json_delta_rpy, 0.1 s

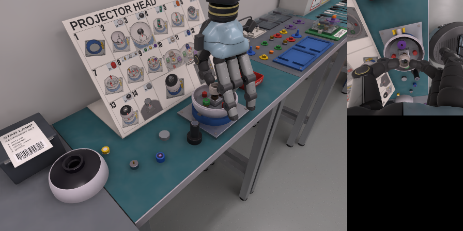R 551 -378 92, 0 0 -100, -93 37 0, 21, tips 0 -25 158, 30 94 176, 0 19 160, -30 103 174. Camera 313 72 439, 49 -57 -66, -78 -62 -4

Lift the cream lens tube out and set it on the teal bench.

{"arm": {"position": {"x": -2.6, "y": 12.5, "z": 5.1}, "rotation": {"roll": 0.0, "pitch": 0.0, "yaw": 0.7}, "grip": 0.05}}
